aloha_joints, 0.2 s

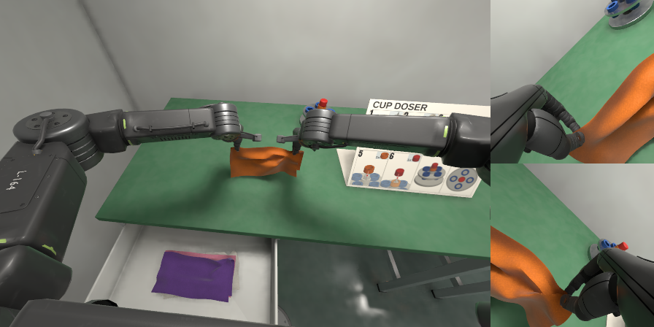R joints 96 37 -109 106 -128 64 -97, 566 -115 994, 0 0 -100, 100 -2 0, 0, tips 13 35 103, 13 48 105, 6 38 53, -8 36 47, -18 35 43. L joints 85 32 -95 102 48 -72 77, 569 70 992, 0 0 -100, -100 2 0, 0, tips 13 -34 103, 14 -46 104, 6 -38 52, -8 -36 47, -18 -35 43. Torso joints 774. Base. Head 5 50. Camera 132 7 1440, 64 6 -77, 9 -100 0
[1.477, 0.556, -1.652, 1.776, 0.834, -1.264, 1.345, 0.00, 0.013, -0.034, 0.103, 0.014, -0.046, 0.104, 0.006, -0.038, 0.052, -0.008, -0.036, 0.047, -0.018, -0.035, 0.043, 1.671, 0.649, -1.897, 1.843, -2.241, 1.125, -1.695, 0.00, 0.013, 0.035, 0.103, 0.013, 0.048, 0.105, 0.006, 0.038, 0.053, -0.008, 0.036, 0.047, -0.018, 0.035, 0.043, 0.774, 0.000, 0.000, 0.000, 0.088, 0.873]

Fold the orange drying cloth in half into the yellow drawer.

[1.539, 0.555, -1.693, 1.791, 0.875, -1.263, 1.375, 0.00, 0.014, -0.044, 0.099, 0.016, -0.037, 0.100, 0.006, -0.037, 0.053, -0.009, -0.036, 0.047, -0.018, -0.035, 0.043, 1.688, 0.657, -1.890, 1.851, -2.216, 1.125, -1.722, 0.00, 0.015, 0.046, 0.098, 0.016, 0.036, 0.100, 0.006, 0.038, 0.052, -0.008, 0.035, 0.048, -0.018, 0.034, 0.043, 0.773, 0.000, 0.000, 0.000, 0.088, 0.873]
